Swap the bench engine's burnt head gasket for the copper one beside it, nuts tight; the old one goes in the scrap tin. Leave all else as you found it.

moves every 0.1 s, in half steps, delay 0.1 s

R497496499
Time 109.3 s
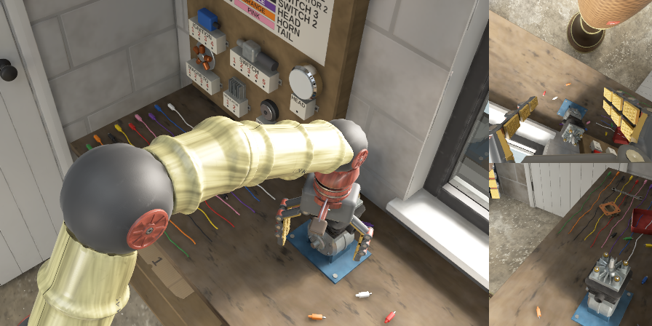C547 R542721399500600499405501531132e472607335

B502502500
B508506500
B515511500
B522517500
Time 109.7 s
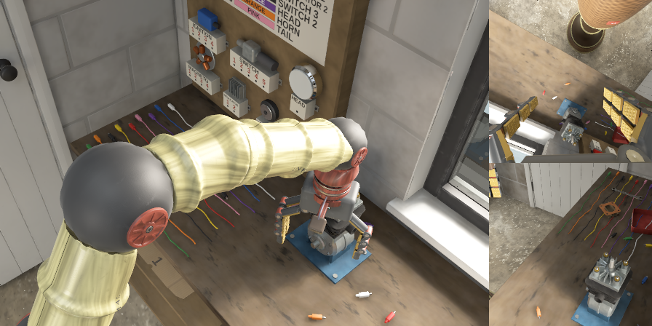C547 R541720400500600499405500532132e472607337

R495500504 B528522500
B533525500
R497496497 B536528501
B538530501
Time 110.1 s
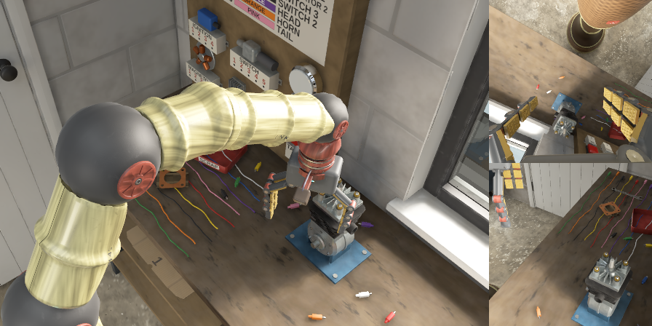C547 R536721417500600499405500531132e467607351

B539530500
B538528500
B535526500
B530524500
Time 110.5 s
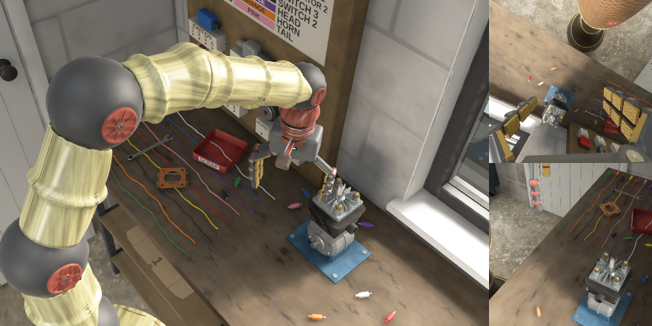C547 R528721439500600499405501531132e459607374

B525520500
B519514500
B512508500
hold
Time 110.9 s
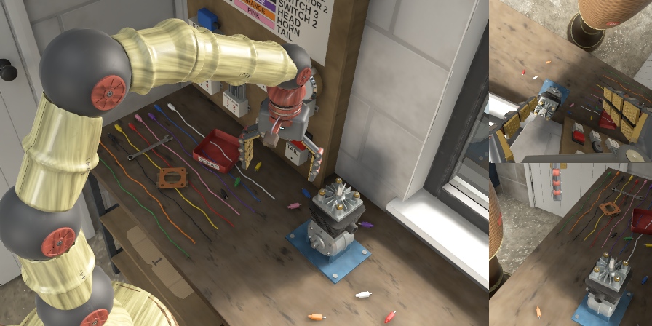C547 R524721449501600499405501531132e455607383

hold
hold
hold
hold
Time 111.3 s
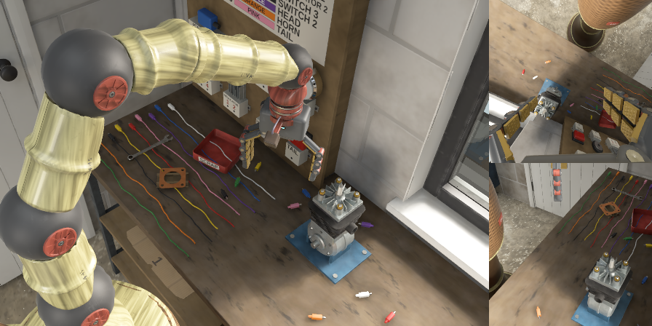C547 R525721448500600499405500531132e455607384

hold
hold
hold
R499498496500504500460
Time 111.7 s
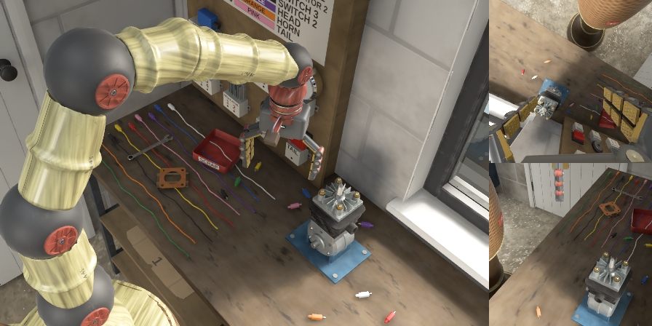C547 R525721449500600499405500531132e455607385

R509504501500522500460
R520514508500544500460
R532524514500572500500
R544530517500594500500
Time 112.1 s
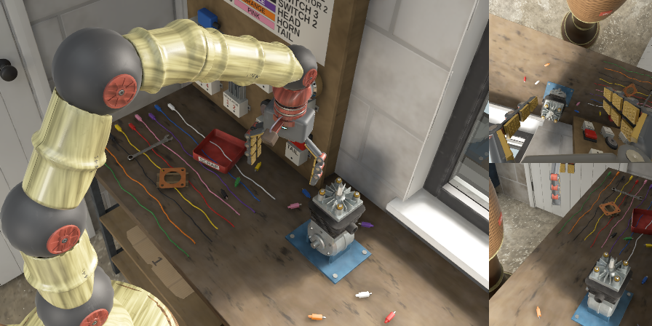C547 R528723450500600499416500554130e457608387

R548534515502606499460
R549534515501608497460
R548534515501608497460
R546534518502610499460
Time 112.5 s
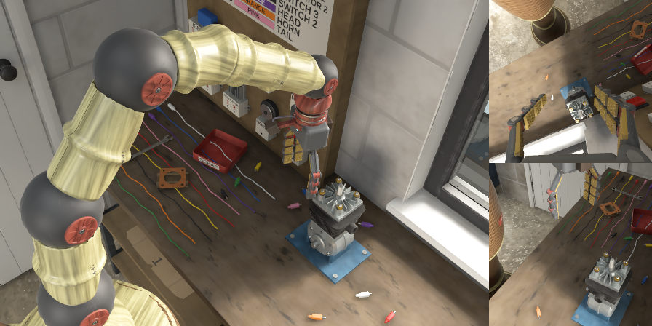C547 R539731454500600499480501598098e467613394

R548534517502610499460
R548534517499608498460
R548534517499608498460
R546534518501610497460
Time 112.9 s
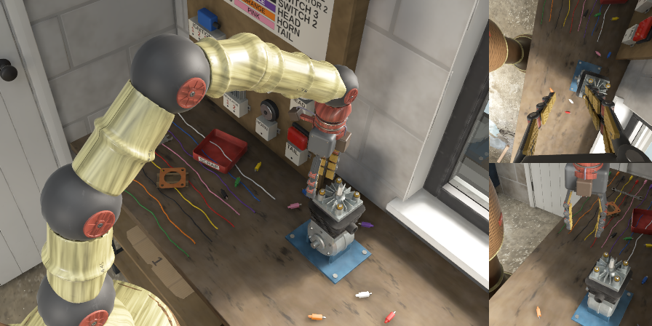C547 R550740458499600499559501581061e477619400

R546534518502610499466
R546532516502608499500
R541528514501594497500
R532522512499574498500
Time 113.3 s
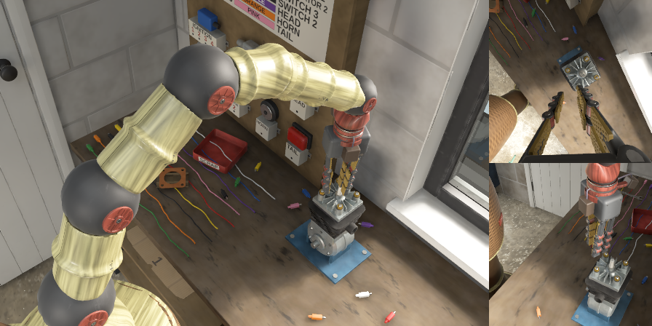C547 R561748462499600500599501512025e487627406

R517512507500548500500
R508504504502526499500
R502496499501512497500
hold
